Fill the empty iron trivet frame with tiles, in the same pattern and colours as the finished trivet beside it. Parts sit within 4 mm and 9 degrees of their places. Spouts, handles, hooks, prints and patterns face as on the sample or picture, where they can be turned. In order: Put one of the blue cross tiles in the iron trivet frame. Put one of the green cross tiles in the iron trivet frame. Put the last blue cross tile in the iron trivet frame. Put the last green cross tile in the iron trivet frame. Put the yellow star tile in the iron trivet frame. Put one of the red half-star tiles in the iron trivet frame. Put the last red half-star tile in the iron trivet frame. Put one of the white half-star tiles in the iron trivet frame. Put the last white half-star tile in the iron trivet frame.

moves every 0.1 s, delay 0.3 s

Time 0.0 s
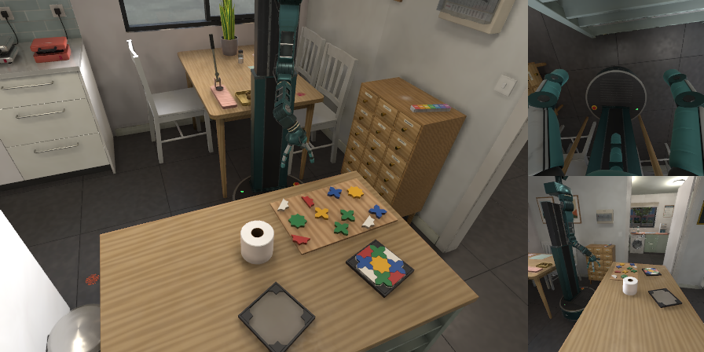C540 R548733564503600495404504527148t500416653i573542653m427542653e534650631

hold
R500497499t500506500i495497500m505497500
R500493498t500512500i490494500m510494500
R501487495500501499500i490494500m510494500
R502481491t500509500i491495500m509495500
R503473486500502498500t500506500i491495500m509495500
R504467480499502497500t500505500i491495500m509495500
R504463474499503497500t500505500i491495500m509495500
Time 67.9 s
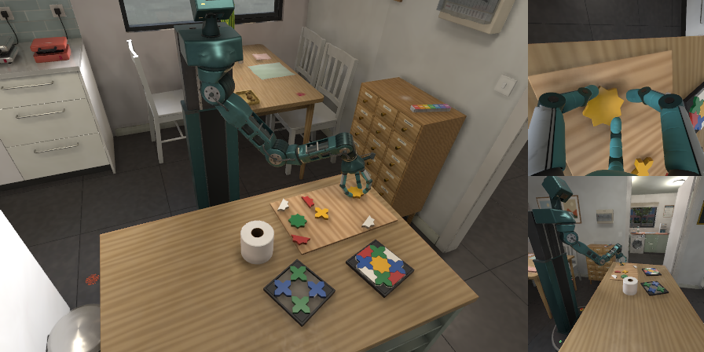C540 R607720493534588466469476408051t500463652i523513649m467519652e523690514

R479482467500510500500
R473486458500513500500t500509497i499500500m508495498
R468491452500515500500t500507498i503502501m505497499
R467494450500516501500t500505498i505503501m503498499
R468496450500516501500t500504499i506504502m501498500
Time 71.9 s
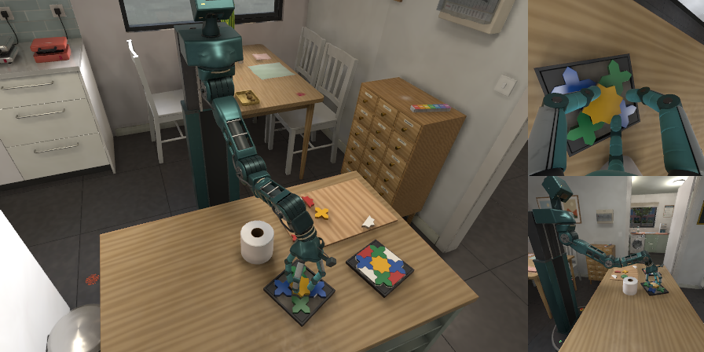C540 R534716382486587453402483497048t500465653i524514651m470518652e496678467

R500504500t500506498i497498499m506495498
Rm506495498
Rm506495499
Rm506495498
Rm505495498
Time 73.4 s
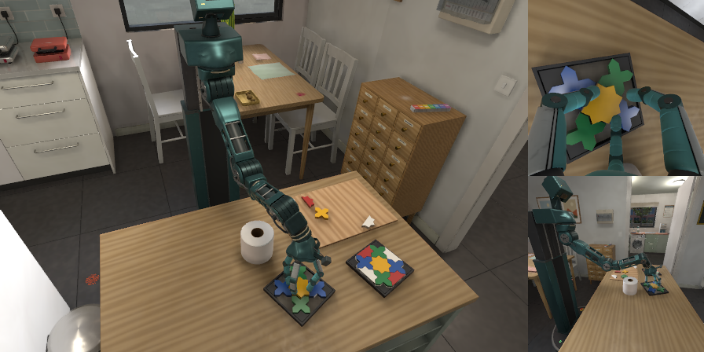C540 R533718382489586450401486497050t500464652i524514650m469518653e495680468

Ri509505502
R500500500i507504501m496502500
hold
R500499500t500496500i506503500m493504500
R500496500t500490500i510506500m487507500
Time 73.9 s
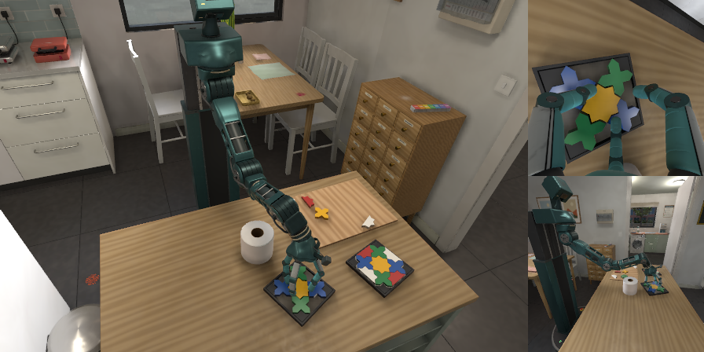C540 R533718382489586450401486497064t500458652i534520652m465520652e495680468

R502491502t500489500i510506500m485509499
R506485506501499500500m492505500
R511483514502497501500m499501500
R516485524503495502500
R517491535504494503500
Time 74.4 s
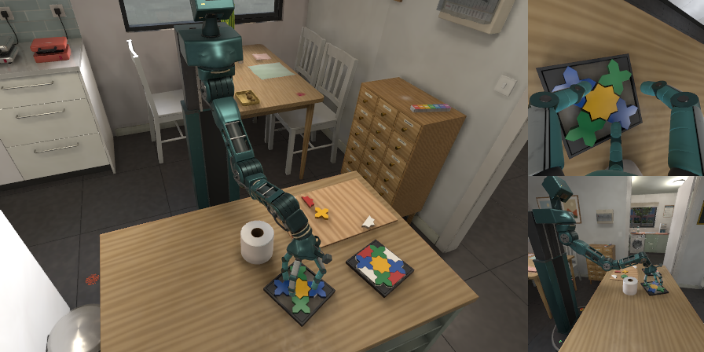C540 R535714383489586451401486496090t500448652i545526652m451528652e495679468

R516498545504494503500
R510505551504494503500
R503509554504495503500
R497510551504496503500
R494511545503496502500
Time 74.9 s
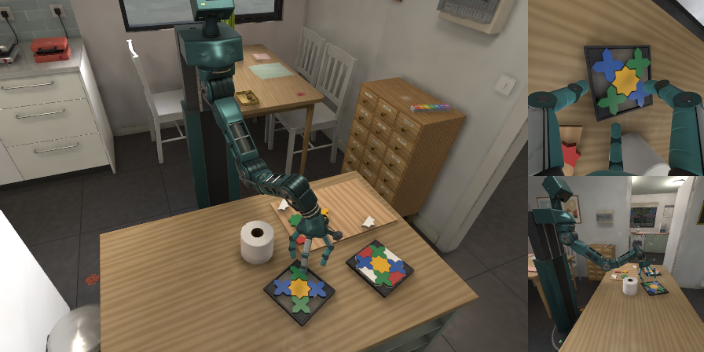C540 R542711404490589455403482485090t500447652i546527652m453527652e499687476

R495510535502497501500
R496508523502499501500
R498505512
R499503504501500501500
hold
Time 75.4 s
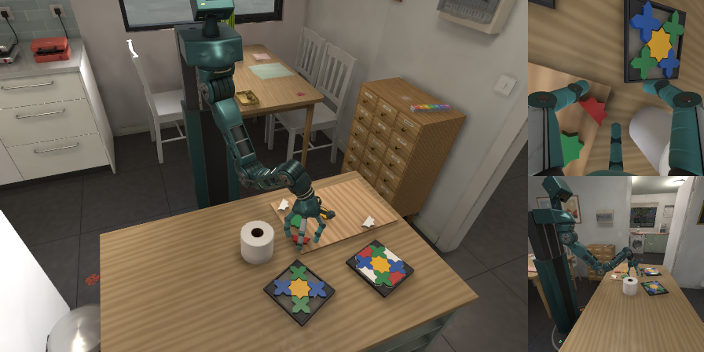C540 R540715426490590458405479478090t500447652i546527652m453527652e497698489

hold
hold
hold
R501504502t500506500i495497500m505497500
R501508505t500511500i490494500m510494500
R501510505t500512500i489494500m510494500
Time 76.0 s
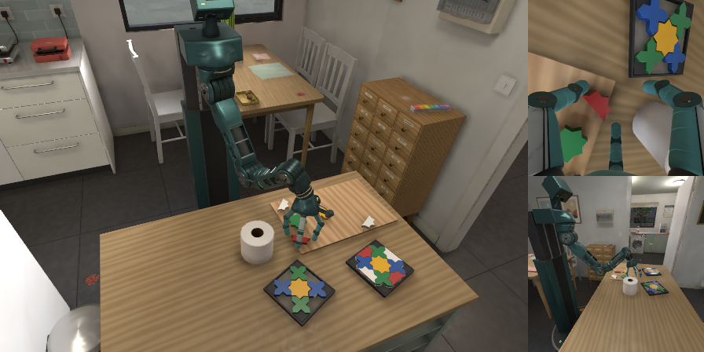C540 R540716427489591459405479478090t500447652i546527652m453527652e496698489

R501510503499500500500t500512500i490494500m510494500
R500508501t500512500i490494500m510494500
R500504500t500510500i491495500m510494500
Rt500503499i496498499m504498499
Rt500505498i494497498m508496498
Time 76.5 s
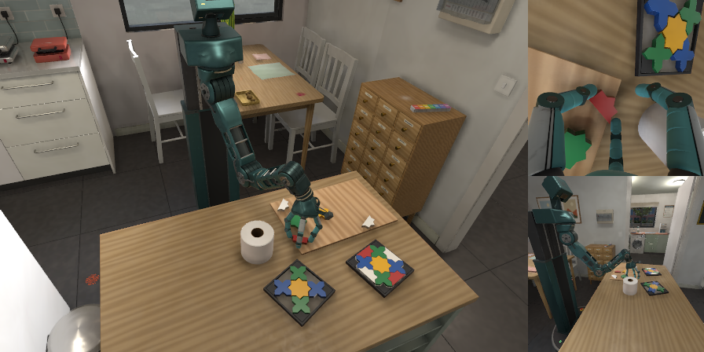C540 R540721428489590458405479478060t500463652i533519652m466520652e495701492

Rt500508497i492495497m511494496
hold
Rt500510498i494496499m512493497
Ri497498499
R500498500
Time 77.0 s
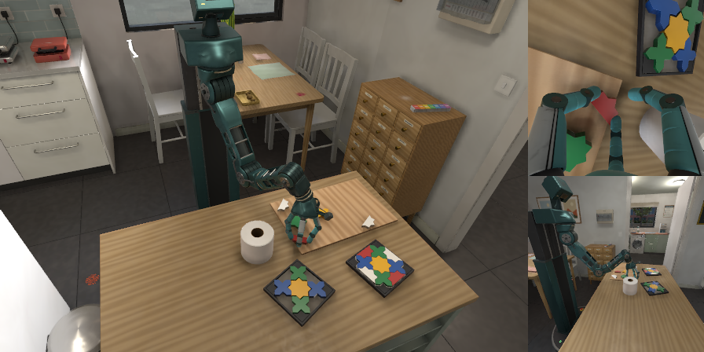C540 R540721428489590458405479478048t500465652i523513650m468518652e495701492

R501495500
R502490501500502500500
R504486503500505500500
R509485505500509500500
R513487508500514500500
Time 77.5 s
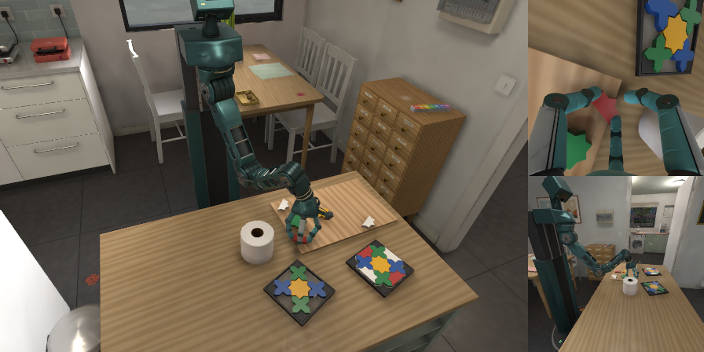C540 R541719429489590459405479479045t500466652i520511649m468518652e496700492

R517491511500519500500
R520496513500522500500
R521498514500523500500
R520501514500523500500
R519504513499522500500
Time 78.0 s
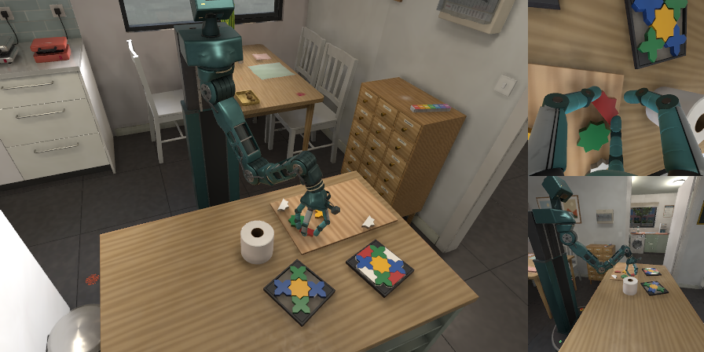C540 R548713434477590464403479508045t500466652i520511649m468518652e505696493

R517507512499520500500
R514509509500516499500
R509512506500511499500
R505513503500506500500
R501512502
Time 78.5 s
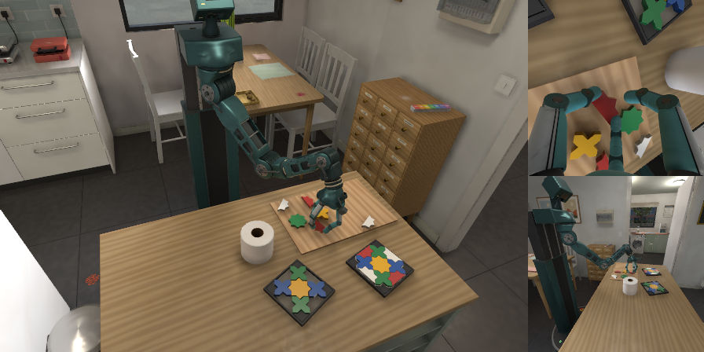C540 R557716441465590475413479544045t500466652i520511649m468518652e514691496

R500507501
R500504500
hold
hold
hold
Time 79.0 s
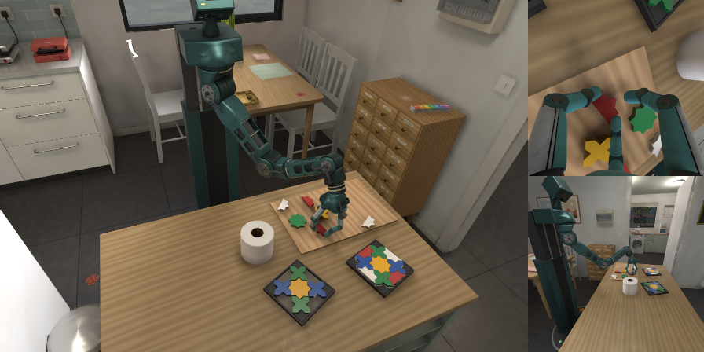C540 R558721442464590477415479549045t500466652i520511649m468518652e514692498

hold
Rt500507498m509495497
R499500499t500502499m503498499
Rt500499500m499500500
Rt500499500i501501500
Rt500498500i502501500m499501500
R500499500t500498500i503502500m498501500
R500496500t500494500i508505501m495503500
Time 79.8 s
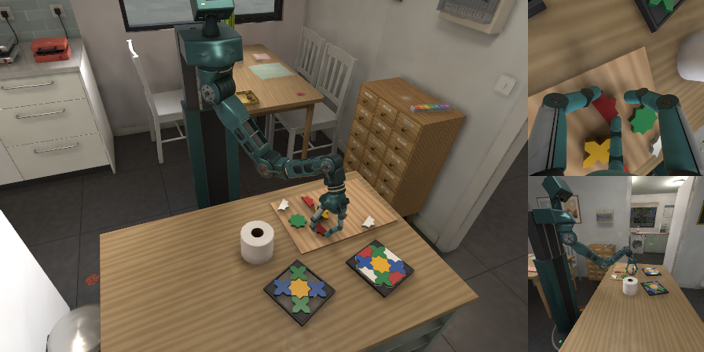C540 R558721442464590477415479549048t500464652i520512649m467519653e514692497

R500492500t500489500i516509503m490506500
R500491500500500499500t500485500i521512503m487507500
R500492501500499499500t500488500i518510502
R501492501500495497500i512507501m495503500
R501491501500492494500m499500500
R501492502501488491500
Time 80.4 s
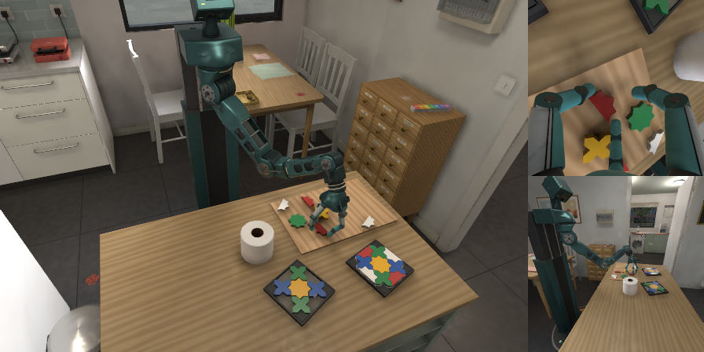C540 R558718442465591477415480549078t500451653i537522652m456525653e515691497

R501495502502484488500
R502497502503481487500
R502498502504480486500
R502498502505481486500
R503499502505481487500
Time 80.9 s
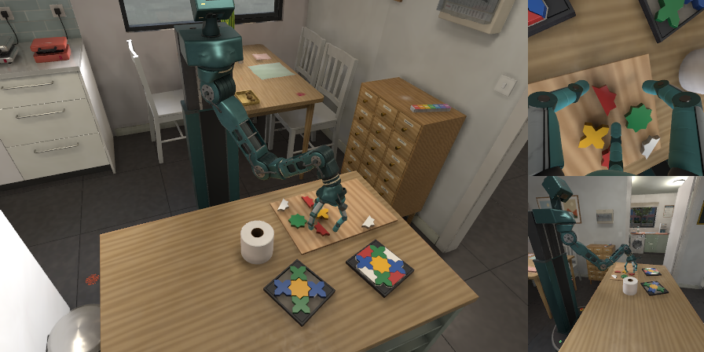C540 R560714443485595473404493528090t500447653i546526652m453527653e507696496

R503500502506480487500
R503500502508480487500
R503501502509480488500
R503502502510480489500
R504502502510480489500
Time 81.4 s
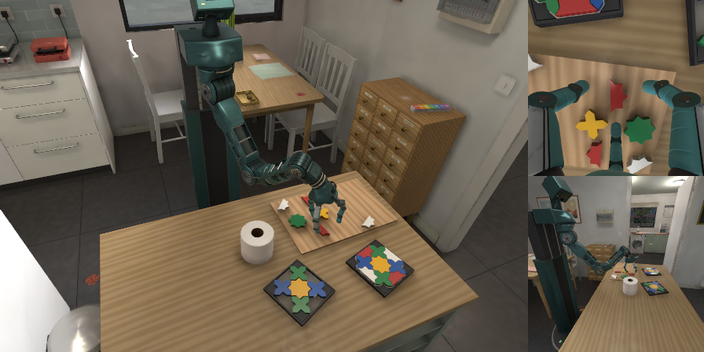C540 R562714444519597483402518491090t500447652i546526652m453527653e498699492

R504503501510481489500
R503504501510483491500
R503503501509485493500
R502502501507489495500
R501502500504494497500
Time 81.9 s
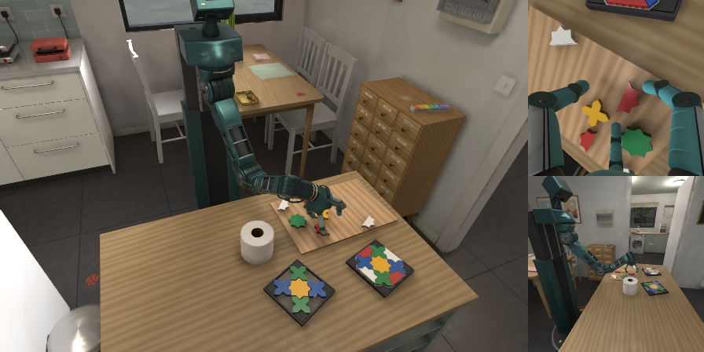C540 R565715446540591512417541462090t500447652i546526652m453527653e495695483

R501501501502497499500
hold
R500500500500500500500
hold
hold
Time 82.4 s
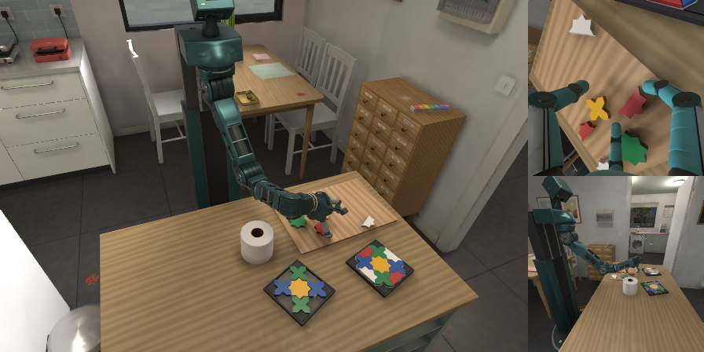C540 R566716447543587526426550455090t500447652i546526652m453527653e496691479

R498505499t500503500i498499500m502499500
R496509498t500508500i493496500m507496500
R496511498t500512500i490494500m510494500
R497511498t500512500i490494500m510494500
R499508499t500512500i490494500m511494500
R500504500t500511500i490494500m511494500
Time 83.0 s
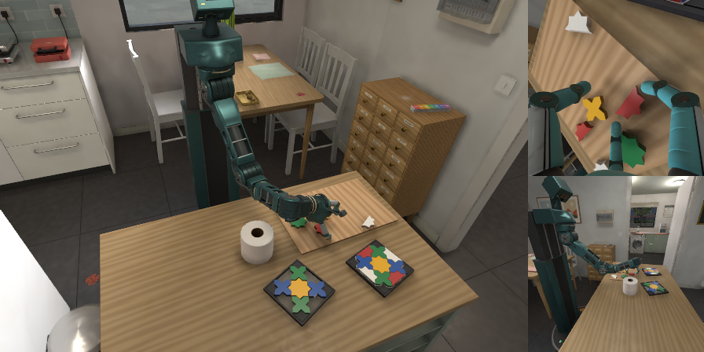C540 R564719446543587526426550455077t500454653i541523652m459524653e495692479

R500501500t500503499i497498499m504498499
Rt500505499i493496498m507496498
Rt500506497i489494496m511494496
Rt500507498
R500500500i489494497
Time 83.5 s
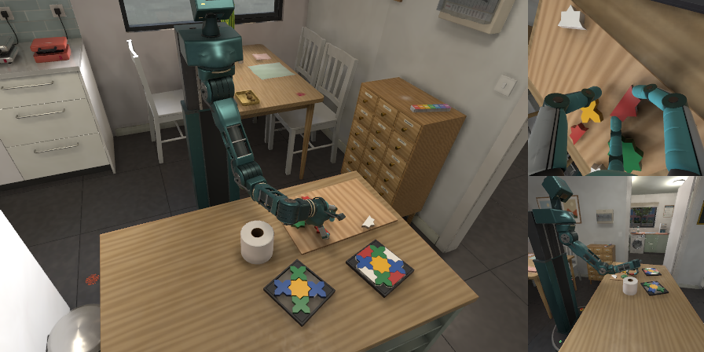C540 R564721446543587526426550455055t500466652i532518652m468518653e494692479

hold
R500497500
R500494499
R499488495500502500500
R497483489500506500500
R495480479500512500500
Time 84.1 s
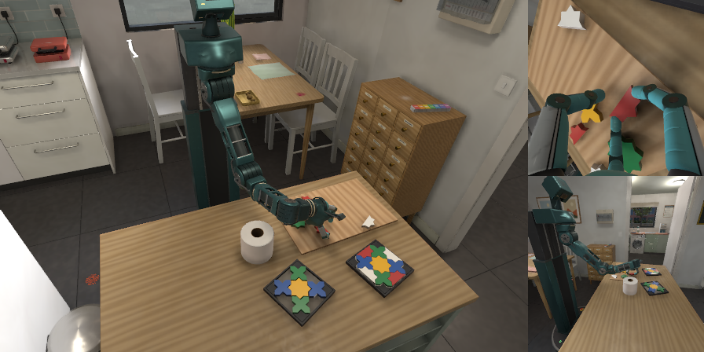C540 R564721446543587526426550455049t500473650i531518652m469518652e494692479

R493481469500516500500
R491486461500521500500
R490490456500524500500
R489493453500525500500
R490496453499525500500
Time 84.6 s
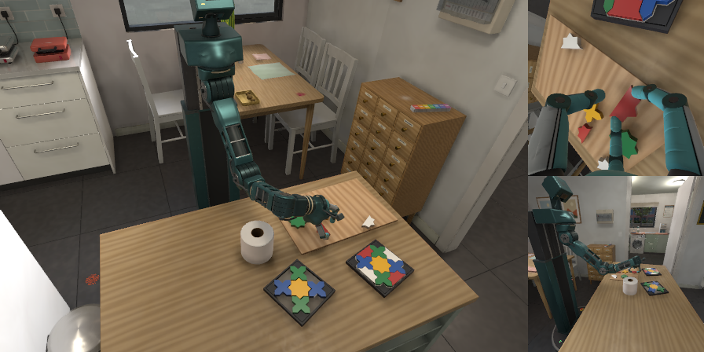C540 R562711434547587517418550471049t500473650i531518652m469518652e492690475

R490498453499526500500
R490499454499526500500
R490501453500525500500
R490504453500525500500
R490506453499526501500
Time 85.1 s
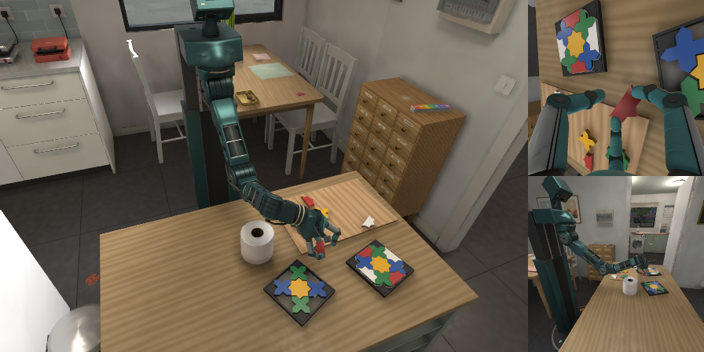C540 R556709407549587493414550512049t500473650i531518652m469518652e489687471

R491508454499526501500
R493509459499523500500
R494510465499519500500
R496509475499514501500
R498506485499509501500
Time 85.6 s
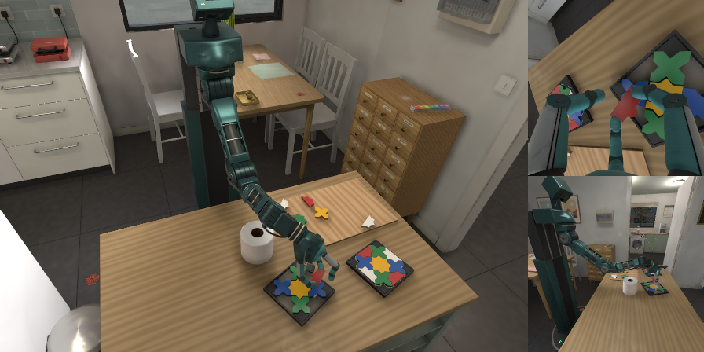C540 R551711381541587472429549551049t500473650i531518652m469518652e491680466

R499503493
R500502499500501500500
hold
hold
R500500500
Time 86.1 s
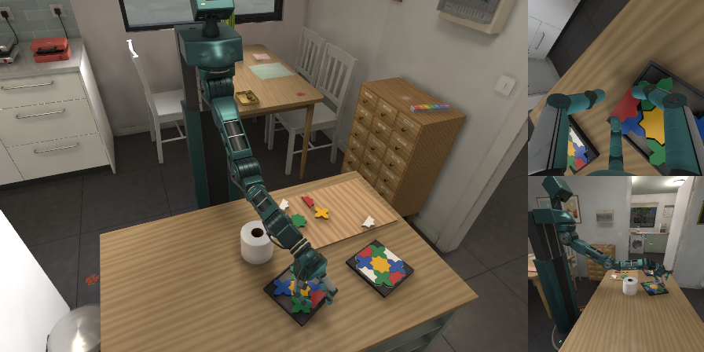C540 R549715371534587464440550562049t500473650i531518652m469518652e493675463

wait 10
R500502499
R500505499
R499507499
R499507500
R499505500
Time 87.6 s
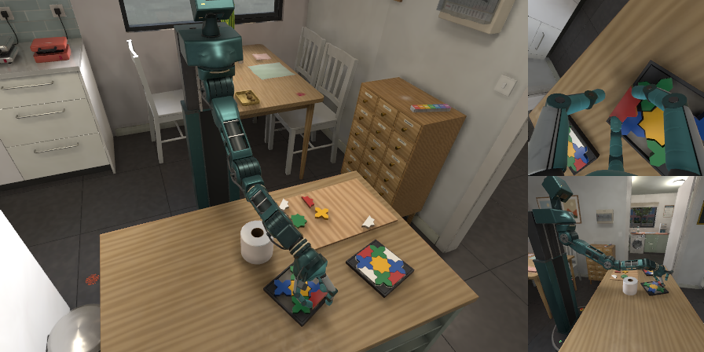C540 R549716371534587464440549563049t500473650i531518652m469518652e493675463

R499503502
R498501502
hold
hold
R500501500
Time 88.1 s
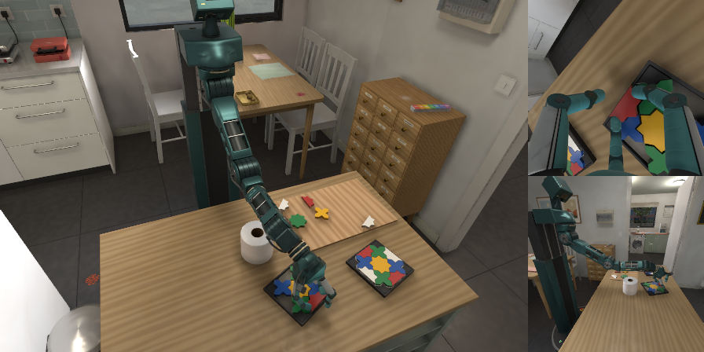C540 R548718371534587464440550563049t500473650i531518652m469518652e493676464

hold
hold
hold
hold
hold
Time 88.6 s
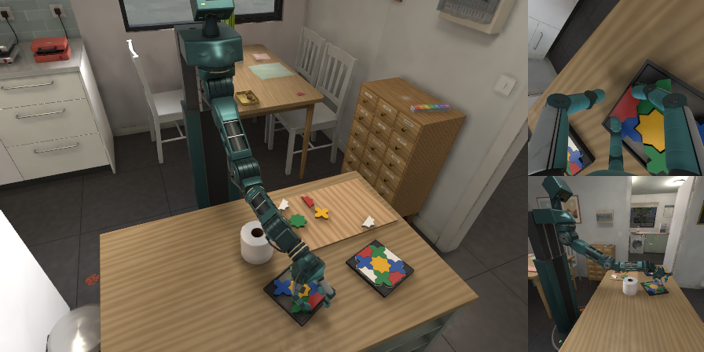C540 R548719371534587464440550563049t500473650i531518652m469518652e492676464

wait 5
Ri490494497
R501500500t500496501i494496498m506496498
Rt500491502i500500499m501500500
R501499499t500488502i504502500m497502500
Ri504502501m496502501
Rt500495501i503502501m497502500
hold
hold
R500497501t500494500i504503500m496503500
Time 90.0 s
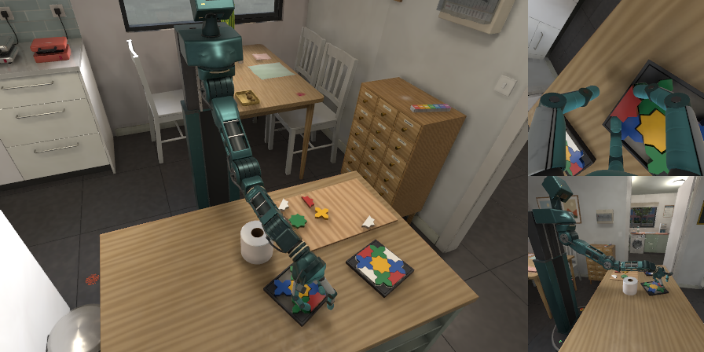C540 R549718371534587464440550563062t500461652i534520652m466520653e493675463

R500493502t500493500i505503500m495503500
R501488506500498500500t500494500
R503485513500494501500
R508484525501489501500
R511485536501485501500
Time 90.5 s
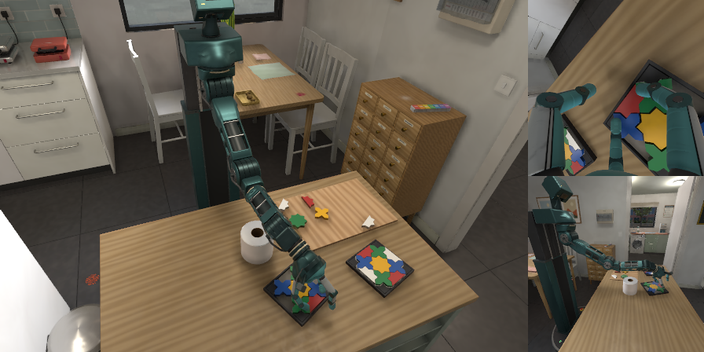C540 R549716371535587464439550562073t500455653i538522653m461522652e492676464

R514489545501482502500
R516494551502480503500
R516497555502479502500
R514499556502479502500
R512501556502480502500
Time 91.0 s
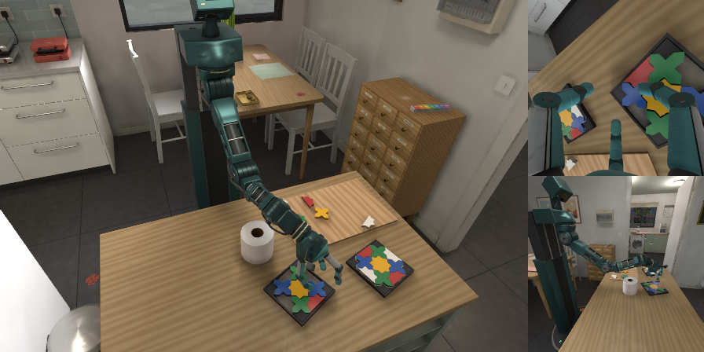C540 R554709390540588475424547545076t500454653i540523653m460523652e492685471

R511502556501481502500
R509503557501481503500
R507503557501482503500
R505504557501482502500
R503505557501483502500
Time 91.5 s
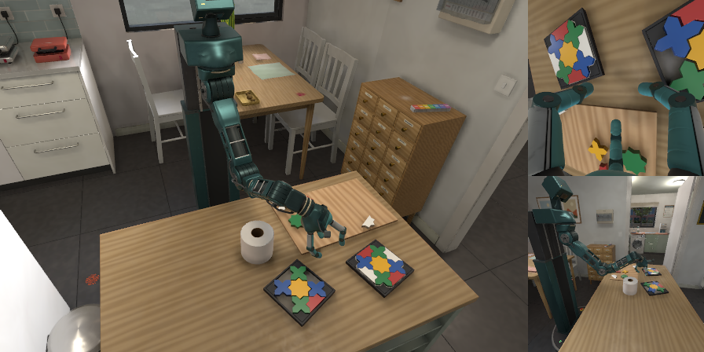C540 R560709421542590491411543515076t500454653i540523653m460523652e492695481

R501506557501483502500
R499507557501483502500
R498509557501483502500
R497510556501484503500
R496510550500486502500
